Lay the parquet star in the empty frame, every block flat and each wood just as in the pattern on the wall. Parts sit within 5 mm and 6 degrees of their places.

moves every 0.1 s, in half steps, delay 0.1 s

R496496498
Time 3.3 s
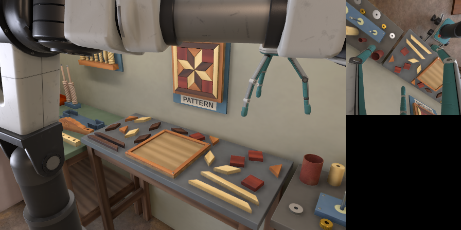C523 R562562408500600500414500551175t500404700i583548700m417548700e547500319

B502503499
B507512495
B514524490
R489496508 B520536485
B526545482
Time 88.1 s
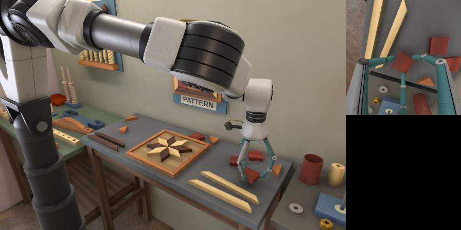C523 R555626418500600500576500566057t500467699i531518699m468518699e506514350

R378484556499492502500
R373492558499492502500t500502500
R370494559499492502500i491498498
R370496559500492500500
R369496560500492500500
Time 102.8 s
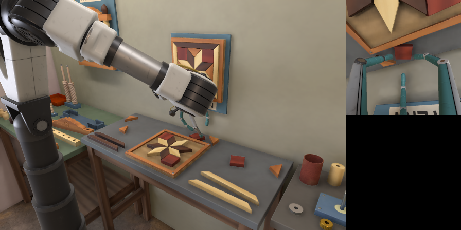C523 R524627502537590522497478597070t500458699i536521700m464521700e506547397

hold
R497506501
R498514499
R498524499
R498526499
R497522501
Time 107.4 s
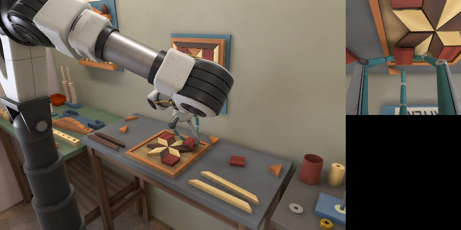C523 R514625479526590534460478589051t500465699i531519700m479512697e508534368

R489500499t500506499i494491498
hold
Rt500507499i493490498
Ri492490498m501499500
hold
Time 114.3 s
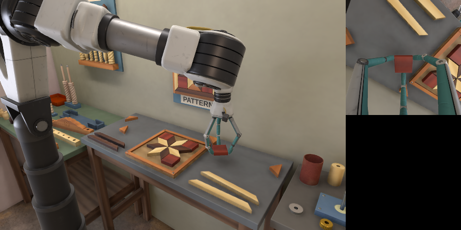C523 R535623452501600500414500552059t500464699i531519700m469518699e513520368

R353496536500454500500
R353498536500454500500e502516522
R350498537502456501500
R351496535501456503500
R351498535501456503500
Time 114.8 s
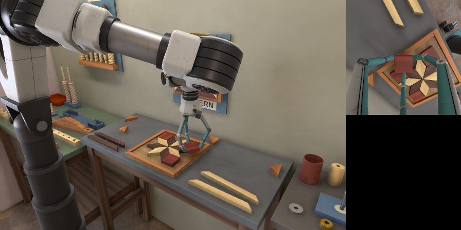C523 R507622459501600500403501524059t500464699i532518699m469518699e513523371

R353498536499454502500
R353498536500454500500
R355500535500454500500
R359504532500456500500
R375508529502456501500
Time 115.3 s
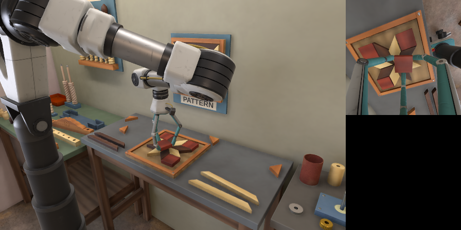C523 R480623466500600500400500493059t500464699i532518699m469518699e512531382

R396512523502456501500e490532556
R427512517502460501500m504497500
R454510509500468500500
R477506505500478500500
hold
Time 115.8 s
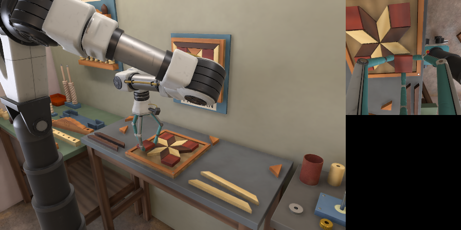C523 R463625470500600500405500468059t500464699i532518699m469518699e511538393

hold
hold
hold
R497502501
R497508501500502500500
R497512501
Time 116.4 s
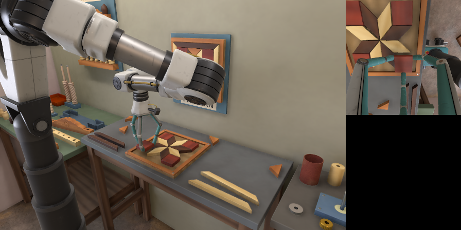C523 R463625470500600500407500464059t500464699i532518699m469518699e510538394

R500512500
R502508501
R504504500
hold
hold
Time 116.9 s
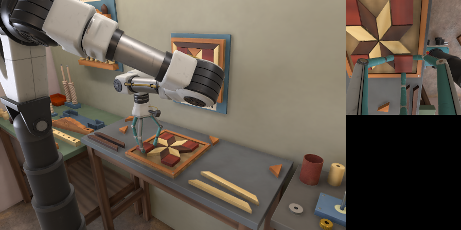C523 R463628471500600500406500465059t500464699i532518699m469518699e510539394

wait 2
R500498500t500503500i497497500m501499500
Rt500499500i500500501m500500501
Ri501500500m499500500
Rt500498500i501501500m499501500
R497494501t500498500i502501499m498501499
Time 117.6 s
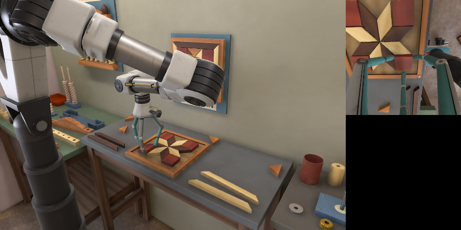C523 R464628471500600500406500465062t500462699i533519700m469518700e510538394

R497488501t500497500i502501500m497502500
R491480504498506499500i502501500m496502500
R483472511498510499500t500498500i502501500
R465474526500516500500
R447478542500520500500
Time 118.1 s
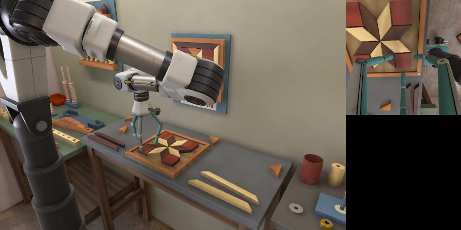C523 R463625471500600500405500468069t500459699i536521700m465521700e510538395

R424488559500524500500
R407496570500526500500
R399506577500526500500
R399512577500526500500
R414518565500526500500
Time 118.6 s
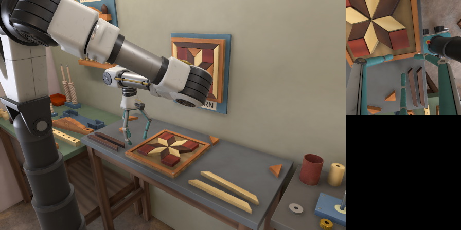C523 R448624483500600500401500483070t500459699i536521699m464521700e505545410

R431520551500526500500
R455518532501522498500
R473512517501516498500
hold
hold
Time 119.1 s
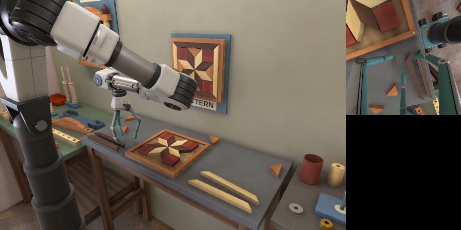C523 R438628492500600500400500498070t500459699i536521699m464521700e497553422

R497500501502502501500
R497498501
hold
R497498501500500500500
Rt500503500i498499500m502498500
R497502501t500505500i496497500m504497500
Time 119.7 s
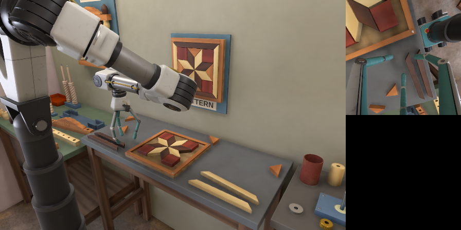C523 R437628492500600500400500499070t500459699i536521699m464521700e497553422

R497508501
R497518501i496498499m504498499
R496526498t500506499i492496499m508496498
R498526499t500501500i499500500m501500500
R498522499m498501501
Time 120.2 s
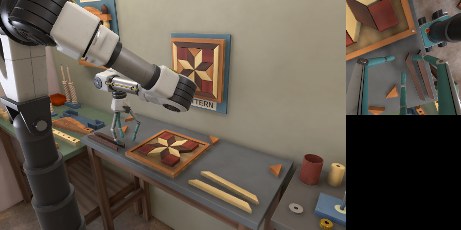C523 R437630492500600500400500499057t500465699i530518699m470517699e496554422

R500514504t500497501
R506508510
R511502517
R518498526
R520498529
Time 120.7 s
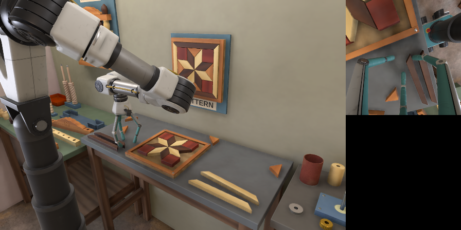C523 R438633493500600500400500499059t500464700i531518699m469518700e495555422

R522498530
R520498527
R515496522
R506490510
R499486502
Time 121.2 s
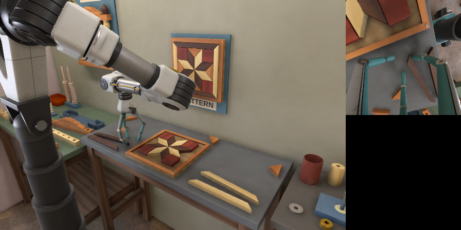C523 R442633498500600500400500499059t500464700i531518699m469518700e496553424

R496486495
hold
hold
hold
hold
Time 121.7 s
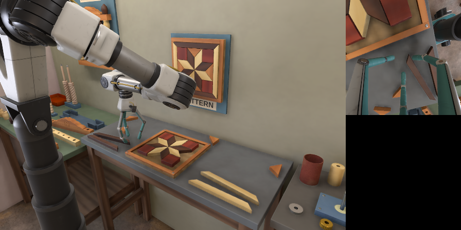C523 R443632498500600500400500499059t500464700i531518699m469518700e496553425

R497488501t500505500i496498500m505497500
R496478500500496500500
R492464502500484500500t500506500i496498500
R485456503500472500500t500505500i496497500m504498500
R473456508500460500500i496497500
R458466509500452500500t500505499i495497499m506496499
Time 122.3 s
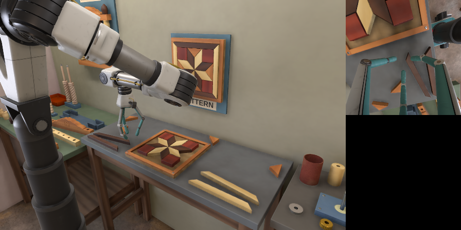C523 R442627499500600500400500491045t500471700i526515699m475515700e497551426

R450478512500446500500t500501500i499499500m501499500
R442488514500444500500
R439494515500444500500
R439498517500446500500t500499500
R439500517500446500500
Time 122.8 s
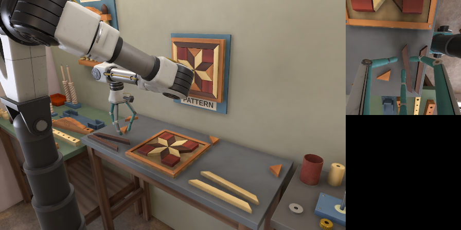C523 R432623501499600500410500456041t500473700i524513699m477513700e495548434

R439504517500446500500
R439510515500446500500
R443518512500444500500
R451524510500444500500
R463524509501446498500
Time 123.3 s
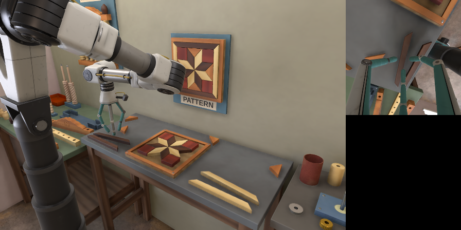C523 R421625504500600500432500427041t500473700i524513699m477513700e490547443

R474520506500456500500
R485512503500468500500
R493506501500480500500
hold
hold
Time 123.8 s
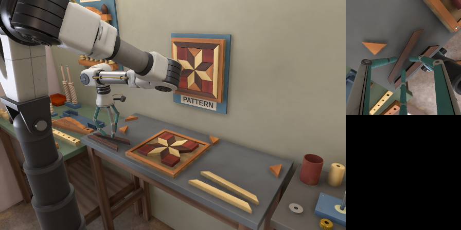C523 R417629505500600500452500412041t500473700i524513699m477513700e487546448

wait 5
R498500499
hold
hold
R497508501
R497516501
R498524499
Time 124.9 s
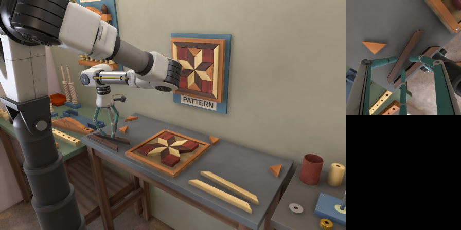C523 R417629505500600500453500412041t500473700i524513699m477513700e487546448

R498526499
R498524499
R497518501
hold
hold
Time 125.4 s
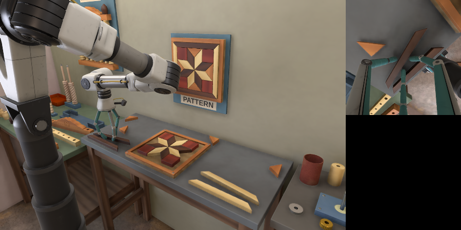C523 R418634505500600500453500412041t500473700i524513699m477513700e486548447

hold
hold
Rt500503500i498499500m503499500
Rt500505500i493496500m505497500
Rt500505500i492495500
Rt500505500i496498500m505497500
